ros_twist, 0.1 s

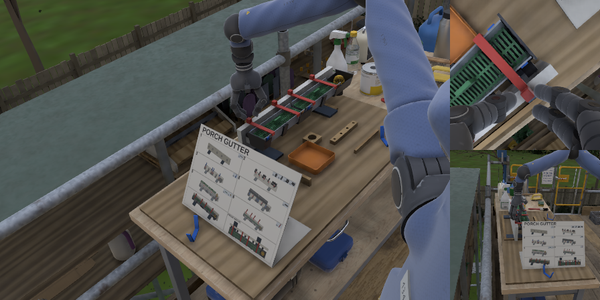R 489 -927 199, -1 0 -100, 100 9 -1, 21, tips 0 -23 177, 15 21 178, -15 21 178. Base. Camera 348 389 1050, 15 -78 -61, -99 -9 -13

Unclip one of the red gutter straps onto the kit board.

twist: {linear: {x: 0.000, y: 0.006, z: -0.056}, angular: {x: 0.00, y: 0.00, z: 0.00}}
gripper: {position: 0.022}
thumb: {thumb_x: 0.000, thumb_y: 0.000, thumb_z: 0.000}
index: {index_x: 0.000, index_y: 0.000, index_z: 0.000}
middle: {middle_x: 0.000, middle_y: 0.000, middle_z: 0.000}
cmd_vel: {linear: {x: 0.000, y: 0.000}, angular: {z: 0.00}}
